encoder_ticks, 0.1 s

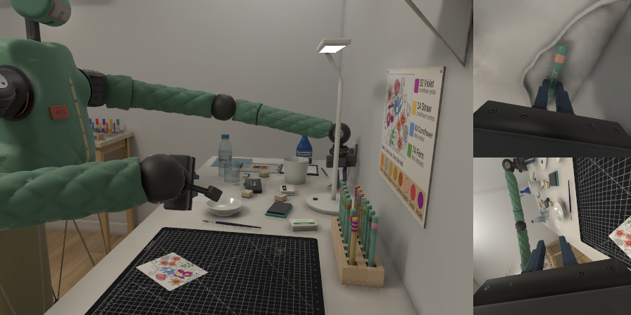R joints 46 71 -52 113 141 -56 16, 657 -271 204, -2 94 -34, 1 -34 -94, 28. L joints 80 34 -90 43 95 -73 -80, 1051 442 17, 9 -13 -99, 100 5 8, 15. Torso joints 601. Base. Camera 917 -1055 457, -19 96 -22, 98 20 0
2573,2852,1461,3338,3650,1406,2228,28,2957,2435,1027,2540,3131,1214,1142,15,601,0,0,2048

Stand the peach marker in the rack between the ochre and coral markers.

2574,2853,1462,3339,3650,1406,2228,28,2970,2442,1004,2553,3148,1217,1149,0,600,0,0,2048
